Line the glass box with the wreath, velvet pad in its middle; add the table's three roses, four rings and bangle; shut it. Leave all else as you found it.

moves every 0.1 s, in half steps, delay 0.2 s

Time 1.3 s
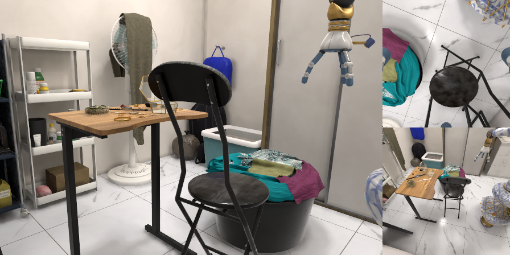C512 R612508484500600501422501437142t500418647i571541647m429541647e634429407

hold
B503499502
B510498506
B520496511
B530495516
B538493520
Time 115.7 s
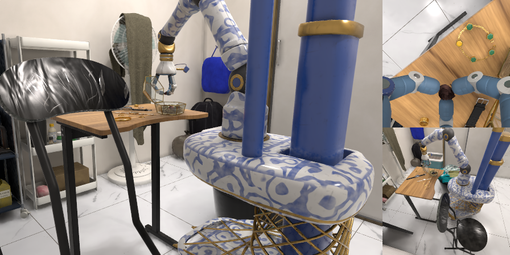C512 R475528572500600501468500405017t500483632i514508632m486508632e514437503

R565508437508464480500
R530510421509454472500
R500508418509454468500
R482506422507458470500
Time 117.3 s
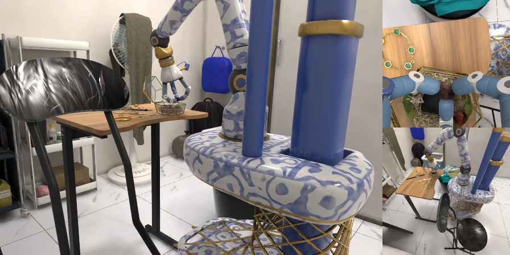C512 R486536541528595516521511403017t500483632i514508632m486508632e519430487

Rt500499500i501500500m499500500
Rt500498500i501501500m499501500
Ri502501499m498501499
Rt500497499i502502499m498501499
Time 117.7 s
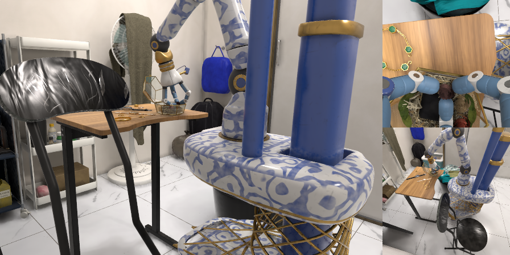C512 R486538541528595516521511403020t500481632i515508632m485509632e518431487

Rt500497500i503502500m497502500
hold
hold
hold
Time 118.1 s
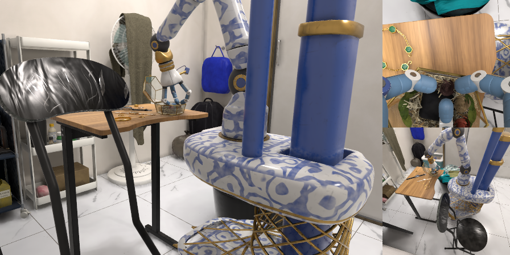C512 R486538541528595516521511403026t500478632i518510632m482510632e518431487

R500478500t500498501i503502501m498501501
R500454502
R500432506498500502500t500498500m498501500
R500426518496500504500
R501440550496500506500
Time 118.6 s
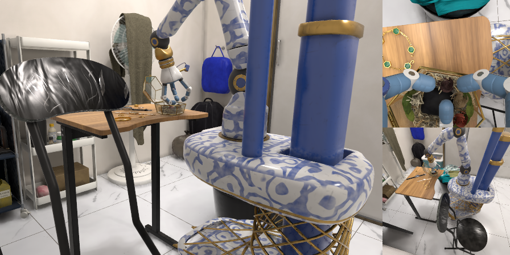C512 R486532541528595516521511403031t500476633i520512633m480511633e522429485

R502466582496500508500
R502496598496500508500
R504514602496500510500
R502524606494500510500
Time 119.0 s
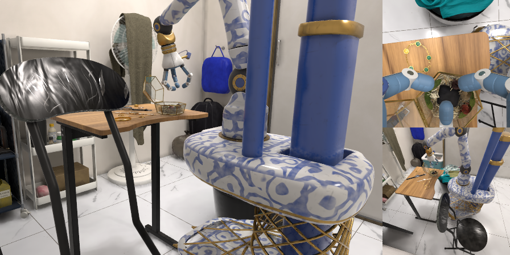C512 R486521553523596513520509402032t500476633i521512633m479512632e521430490

R496526604494500510500
R470528589496500512500
R441530569496500512500e455546561
R417528540496500512500e451546547
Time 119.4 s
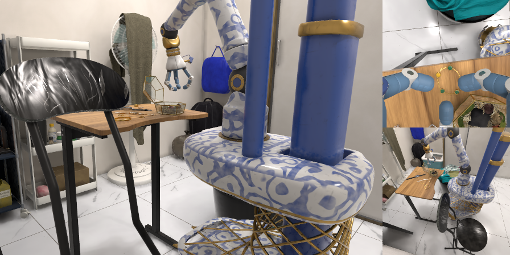C512 R485526574517598508520505402032t500476633i521512633m479512632e513438505

R402524514496500512500
R396520500496498512500
R396520496496500510500
R400520494496500510500
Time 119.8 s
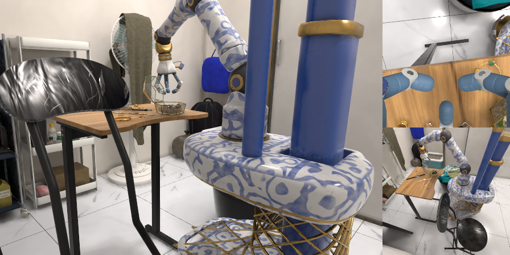C512 R468531581509600505519503402032t500476633i521512633m479512632e504447513

R406518494496500508500
R418516496496500508500
R428514498498500506500
R438512497498500506500
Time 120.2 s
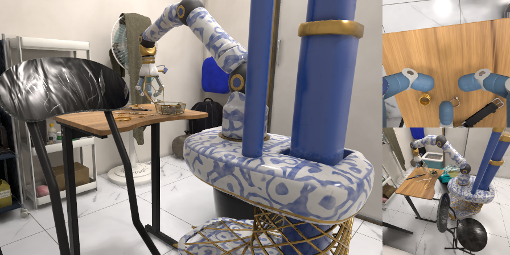C512 R447535580503600501519501402032t500476633i521512633m479512632e495457518

R450510497
R472506499
hold
hold
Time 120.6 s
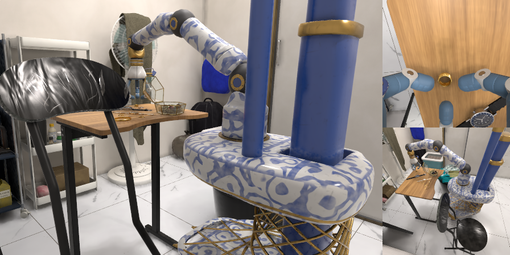C512 R435537579501600500519500402032t500476633i521512633m479512632e490464520

R500500500
R500502500
R500514496
R502526494
